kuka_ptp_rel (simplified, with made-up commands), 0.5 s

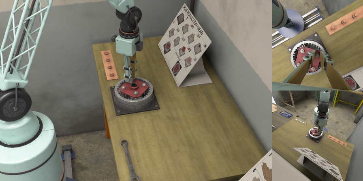R joints 66 25 128 0 28 -120, 260 -521 896, 0 0 -100, 80 -60 0, 22. Torso joints 29. Camera -1043 -289 1938, 74 -15 -65, -21 -98 -1

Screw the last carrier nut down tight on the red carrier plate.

PTP_REL {A1 0.06, A2 -2.00, A3 -0.91, A4 -0.01, A5 2.90, A6 -0.05}
GRIP(22.4)
